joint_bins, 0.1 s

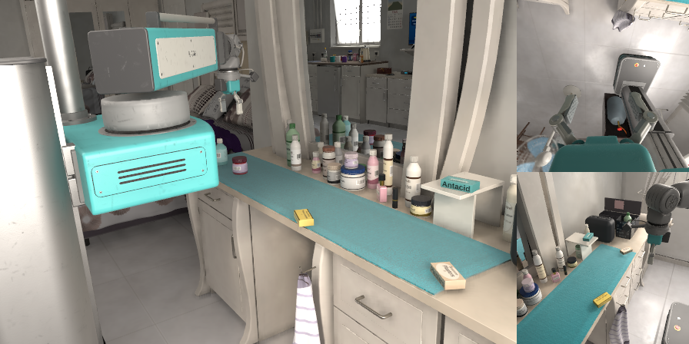R joints -50 83 60 0 -90 41, 448 479 404, 0 0 -100, 16 -99 0, 70. Torso joints 870. Camera -170 -754 625, 47 83 -29, 86 -51 -6

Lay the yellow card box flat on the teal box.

133 132 132 128 128 110 254 128
